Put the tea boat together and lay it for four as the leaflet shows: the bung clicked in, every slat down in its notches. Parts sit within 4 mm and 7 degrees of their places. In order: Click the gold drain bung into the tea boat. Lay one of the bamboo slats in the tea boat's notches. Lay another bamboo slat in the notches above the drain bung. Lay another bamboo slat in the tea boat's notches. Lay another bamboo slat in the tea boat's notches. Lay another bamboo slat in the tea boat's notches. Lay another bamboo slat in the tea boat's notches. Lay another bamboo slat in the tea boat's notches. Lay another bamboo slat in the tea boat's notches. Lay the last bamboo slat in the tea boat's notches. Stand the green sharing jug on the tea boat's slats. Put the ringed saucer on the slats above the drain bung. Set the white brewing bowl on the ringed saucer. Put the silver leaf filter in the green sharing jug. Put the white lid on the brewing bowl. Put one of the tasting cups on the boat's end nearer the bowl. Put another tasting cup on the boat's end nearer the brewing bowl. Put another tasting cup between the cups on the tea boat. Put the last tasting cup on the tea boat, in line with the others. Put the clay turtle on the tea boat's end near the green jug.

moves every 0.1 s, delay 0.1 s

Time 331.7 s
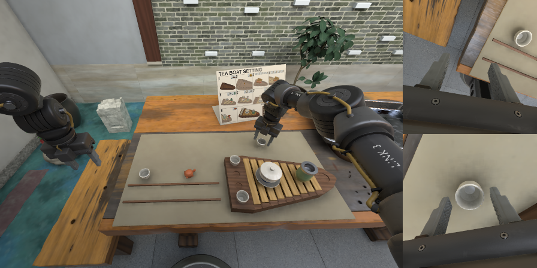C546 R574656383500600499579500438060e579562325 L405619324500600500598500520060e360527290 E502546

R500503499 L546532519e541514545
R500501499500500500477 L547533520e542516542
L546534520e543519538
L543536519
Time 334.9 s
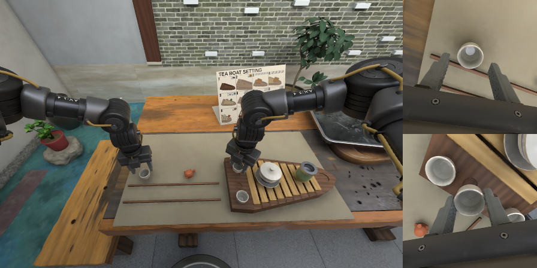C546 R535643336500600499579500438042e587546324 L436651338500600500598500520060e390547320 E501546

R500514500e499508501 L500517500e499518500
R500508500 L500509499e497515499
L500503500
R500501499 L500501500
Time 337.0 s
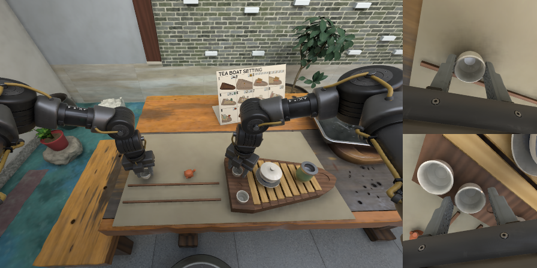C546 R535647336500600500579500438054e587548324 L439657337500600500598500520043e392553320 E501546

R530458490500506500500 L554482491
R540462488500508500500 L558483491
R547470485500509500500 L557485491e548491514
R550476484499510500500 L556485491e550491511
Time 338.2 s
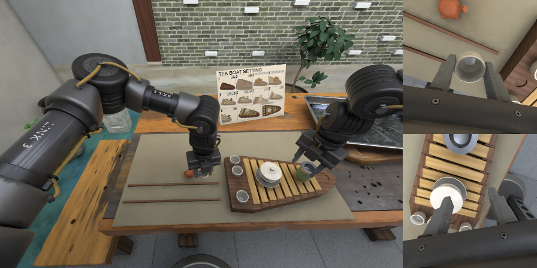C546 R585616320499600500551500414054e634527290 L503639328500600500598500520043e447545329 E501546

R548487484500510500500e525496456 L558490490
R539489487500508500500e519498464 L557493491
R526492491500506499500 L549500492
R512496497 L535509495
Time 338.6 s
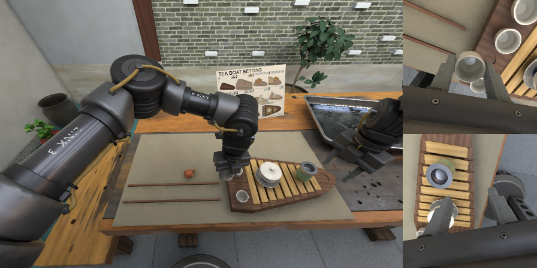C546 R603612315499600500540500408054e645527272 L522636324500600500598500521043e469544323 E501546

L519512498
L507508500
hold
hold
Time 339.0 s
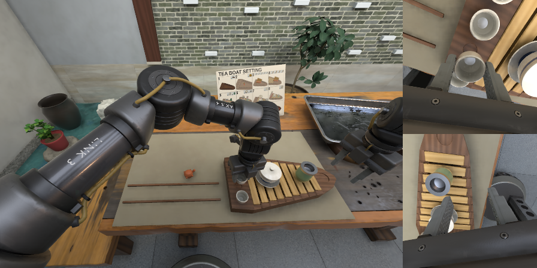C546 R607611313500600500537500407054e646527270 L535639322500600500598500521043e479547318 E501546

hold
hold
hold
hold
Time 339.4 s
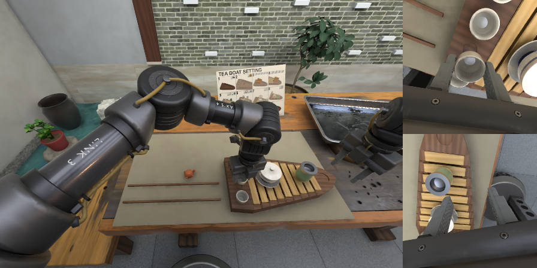C546 R607611314500600500537500407054e646527270 L535639322500600500598500520043e478547318 E501546

R500499501 L499500500
L499500500
hold
hold
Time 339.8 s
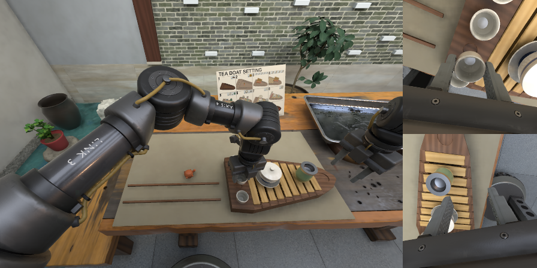C546 R608610314500600500537500407054e646527270 L535639323500600500598500520043e478547318 E501546

L500510500
L500520500
L500525500
L500522500
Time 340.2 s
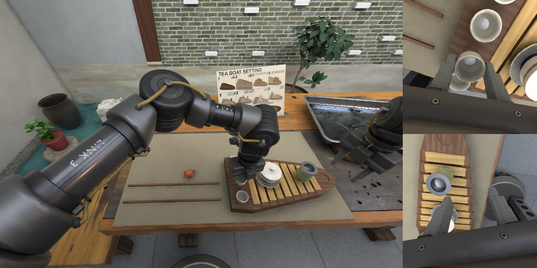C546 R608610314500600500537500407054e646527270 L535643323500600500598500520043e479550318 E501546

L500514500
L500508500e500511500
L500503500e500507501
L499502500500500500512
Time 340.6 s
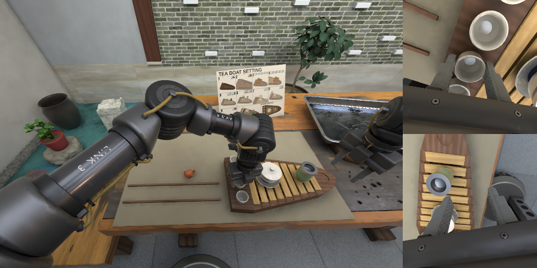C546 R608610314500600500537500407054e646527270 L535649323500600500598500520043e480555318 E501546

hold
hold
hold
L500498499
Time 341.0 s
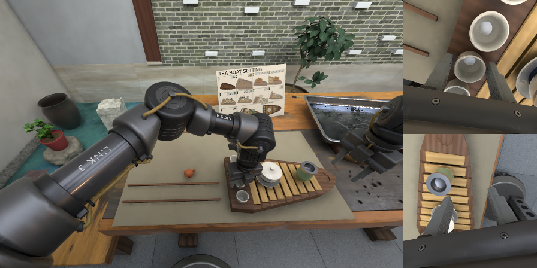C546 R608610314500600500537500407054e646527270 L535649323500600500598500520055e479555318 E501546

L500486500
R498501500 L497474500
R486504502 L481469500
R471507505 L462472499e462470517
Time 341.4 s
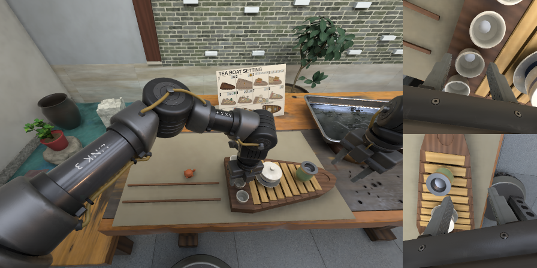C546 R607610314500600500537500407054e646527270 L535644323500600500598500520055e478552318 E501546

R455510510 L447479499e451471519
R445513513 L441484499e445477518
R441515513 L439488498e444486515
R442515513 L440488499e442488512
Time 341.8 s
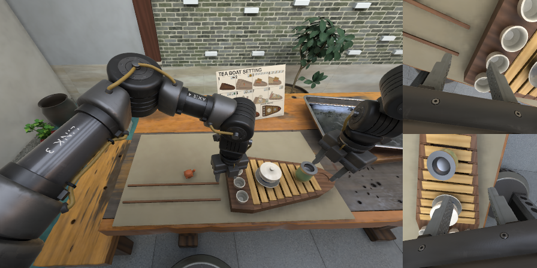C546 R593614317501600500537499407054e638525283 L518636322500600501598500520055e462543325 E501546

R442515512 L441489498e443488508
R442515512 L441488498
R441514512 L440488498
R441514513e447505538 L440488498
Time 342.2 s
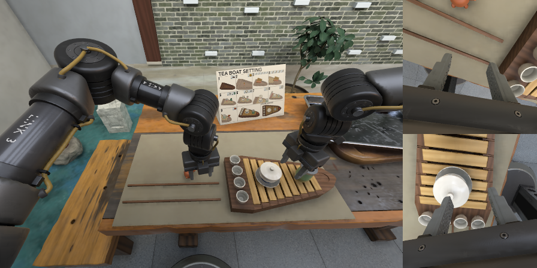C546 R570620322501600500537499407054e620525302 L495631322500600501598500520055e439538329 E501546

R442514513e448505533 L440489498
R442515513e446509530 L441488498e443481488
R443515512e446512526 L441488498e445476483
R442515512e445513522 L442487498e444479480
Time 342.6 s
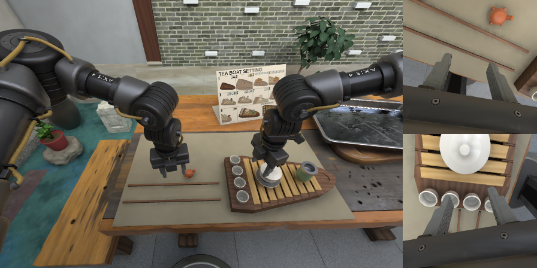C546 R547626327501600499536499407054e599527316 L472626321500600500598499520055e416533326 E501546

R442515512e444514519 L441488498e441487476
R442515513e444516515 L441488498
R442514513e445515511 L441488498
R443514512e444515507 L442488498
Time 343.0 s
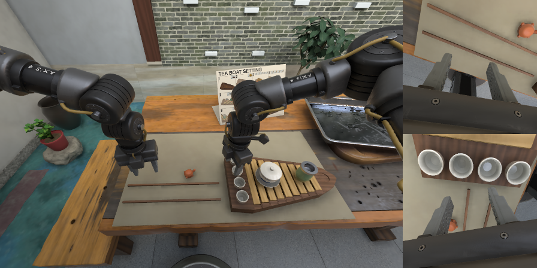C546 R524632332501600499537499407054e577533324 L448622320500600500598500520055e393526317 E501546

R443515512e443514503 L442488499
R443515513 L442488498
R442517513 L442488498
R446519512 L442488498e457503455
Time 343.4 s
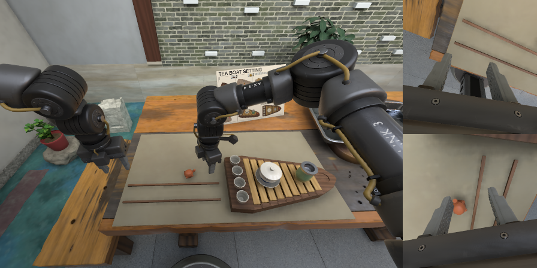C546 R502638337501600499537499407054e554539325 L425617320500600500598500520055e371526302 E501546

R459523509 L442488499e464497454
R475523506 L444488499e469498456
R490517503 L452489499e476503464
R498506502 L464492499e483506474
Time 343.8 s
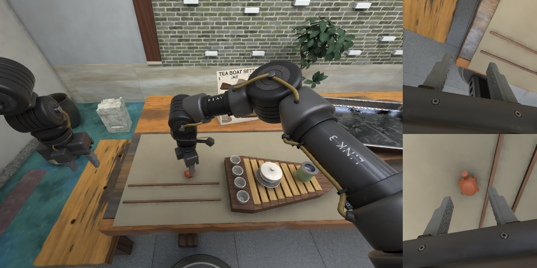C546 R486645340501600499536499407054e536548323 L406613319501600500598499520055e357526284 E502546

L480496500
L493498500
hold
hold
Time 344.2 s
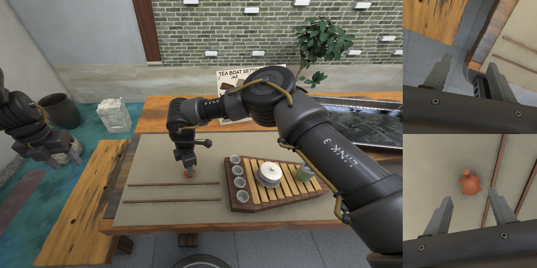C546 R484648341500600500537500407054e535549322 L393610319500600500598500520055e352528276 E501546

R500500500 L500500500
R500506499
R500517499
R501526499
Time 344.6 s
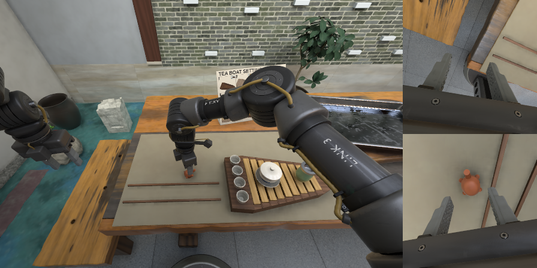C546 R484649341500600500537500407054e534550322 L393610319500600500598500520055e352528277 E501546

R501529499
R500523500
R500514500
R500506500
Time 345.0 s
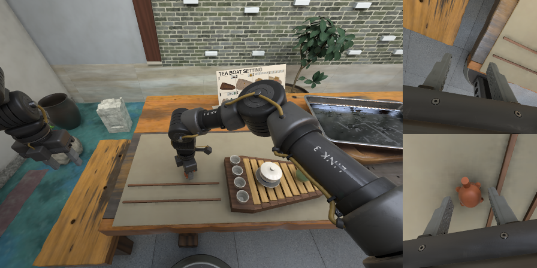C546 R484658340500600500537500407054e533557322 L393610319500600500598500520055e352528276 E501546

R500502499
hold
hold
hold
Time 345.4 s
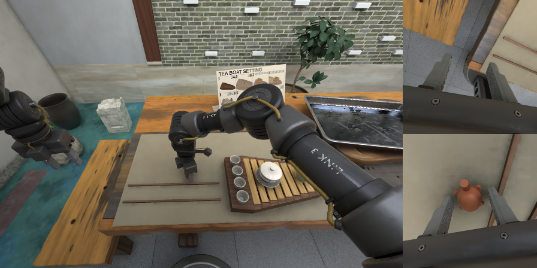C546 R484660340500600500537500407054e533559322 L393610319500600500598500520055e352528277 E501546

R500500500500500500472
hold
hold
hold
hold
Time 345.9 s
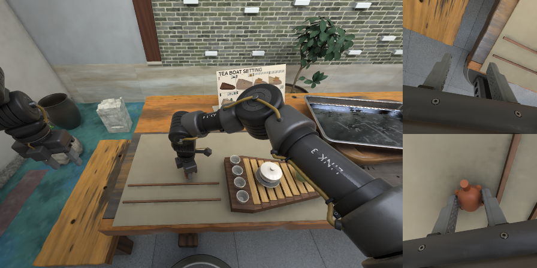C546 R484660340500600500537500407037e533559322 L393610319500600500598500520055e352528277 E501546

hold
R500496500
R500490500
R510481500500501500500
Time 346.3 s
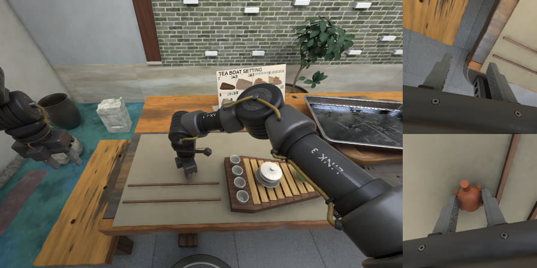C546 R484660340500600500537500407036e533558322 L393610319500600500598500520055e352528277 E501546

R528473499500502500500e532474511
R545468498500503500500e549470512
R553467497500504501500e557469510
R554469496499504500500e558472506
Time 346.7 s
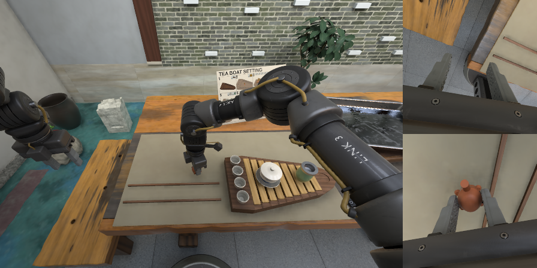C546 R493651340500600501535500406036e544550325 L393610319500600500598500520055e352528277 E502546

R555470496499504500500e555472501
R555472496499504500500
R556473496499504500500
R557475496499504499500
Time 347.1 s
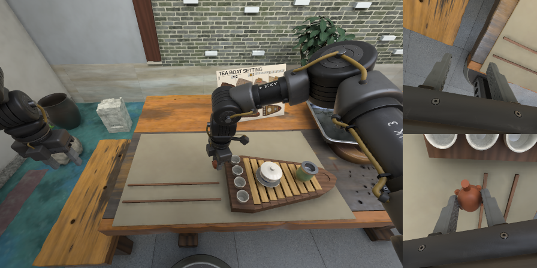C546 R517637338499600500529501404035e566539326 L393610319500600500598500520055e352527276 E501546

R558477496499504499500
R559478496500504500500e553482484
R558479497500504500500e553481480
R559482497500504500500e552484477
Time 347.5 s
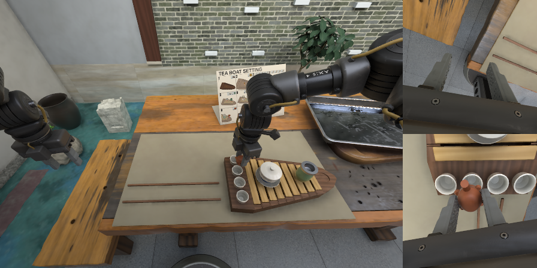C546 R536630337500600500524500403035e588531321 L393610319500600500598500520055e352528276 E501546

R560487496499504500500
R561491496500504500500
R561496496500504499500
R562499496500504499500
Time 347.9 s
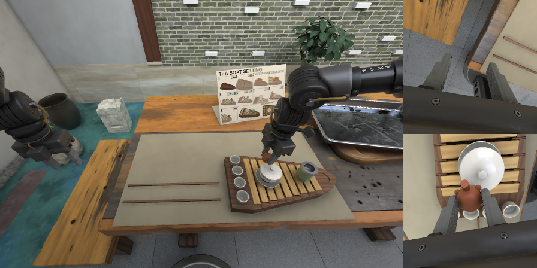C546 R562624336499600500518500402035e609527311 L393610319500600500598500520055e352528277 E501546

R562500496500504499500e541501469
R561501496500505500500e539502467
R561501496500505500500e534503468
R561501496500505500500
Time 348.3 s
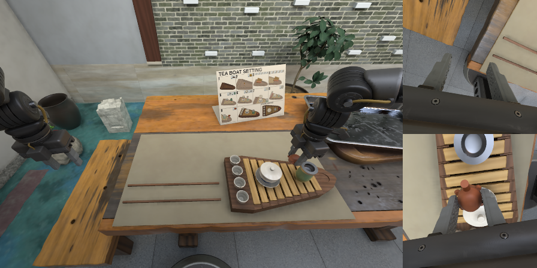C546 R584624335500600500513500401035e626528299 L393610319500600500598500520055e352528277 E501546

R561501496500504500500
R560505496500504499500
R558512496500504499500
R550524497500504499500
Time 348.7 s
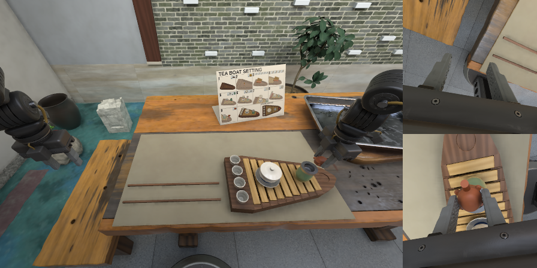C546 R610625333500600500507500400035e638531286 L393610319500600500598500520055e352528277 E501546

R538540498e513532490
R525547499e509536496
R515545499500501499500e504532501
R508531500e502521501
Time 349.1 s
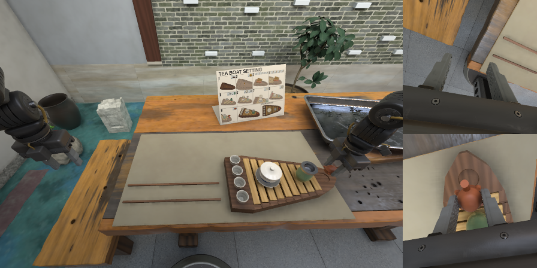C546 R624638332500600499504499400035e644542282 L393610319500600500598500520055e352528277 E502546

R502515500
R500503500501500500500
hold
hold
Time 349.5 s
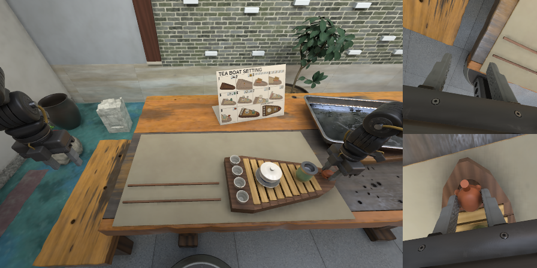C546 R626647332500600500503500400035e644548282 L393610319500600500598500520055e352528277 E501546

R499507501
R499514501
R499514500
R500508499
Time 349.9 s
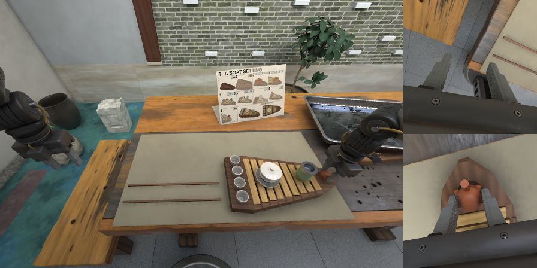C546 R626649332500600500503500400035e643549283 L393610319500600500598500520055e352528277 E501546

R500503500
R500502500500500500511
hold
hold
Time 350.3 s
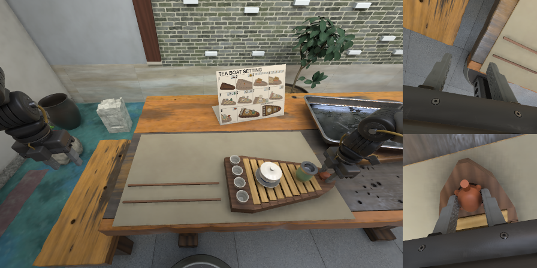C546 R626652332500600500503500400039e643551283 L393610319500600500598500520055e352528277 E501546

hold
R500498499
R500486499
R501472500
R507462500
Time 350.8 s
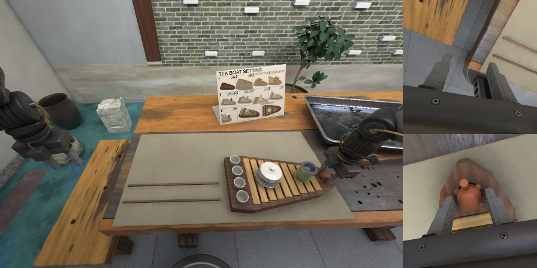C546 R625650332500600500503500400046e643550283 L393610319500600500598500520055e352528277 E501546

R514459499
R521458499e506480486
R526459499e504480488
R528460500
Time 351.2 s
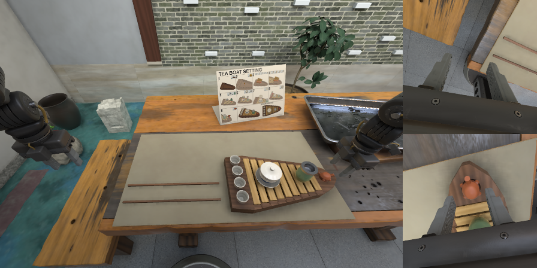C546 R630634332500600500503500400046e646543278 L393610319500600500598500520055e352528277 E502546

R527463499
R522468499
R517477499
R510487500e499492499
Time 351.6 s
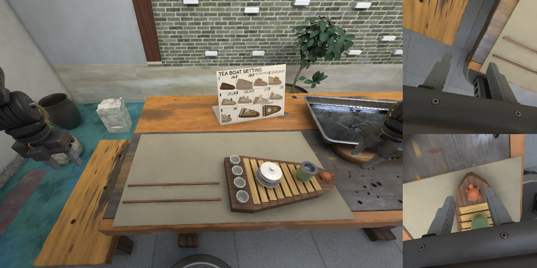C546 R641620332500600500503500400046e647537273 L393610319500600500598500520055e352528277 E501546

Re499495500
hold
hold
hold
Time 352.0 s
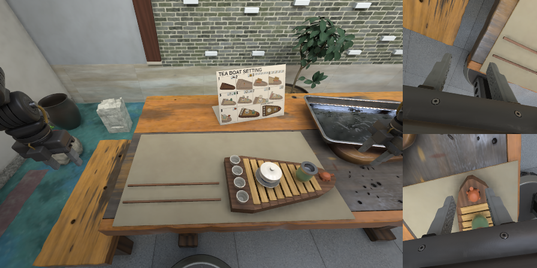C546 R643617331500600500503500400046e647535273 L393610319500600500598500520055e352528277 E501546

hold
hold
hold
hold
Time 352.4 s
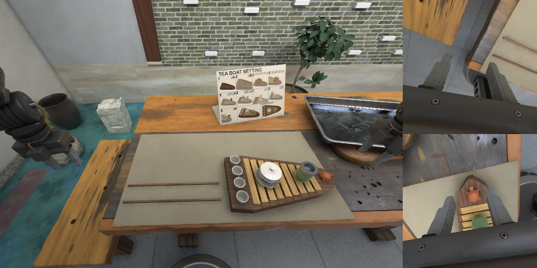C546 R643617332500600500503500400046e647535273 L393610319500600500598500520055e352528277 E501546

hold
hold
hold
hold
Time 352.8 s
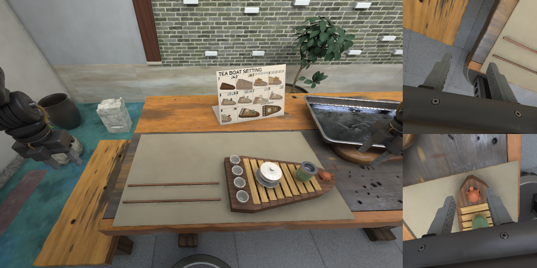C546 R643617332500600500503500400046e647535273 L393610319500600500598500520055e352528277 E501546

done
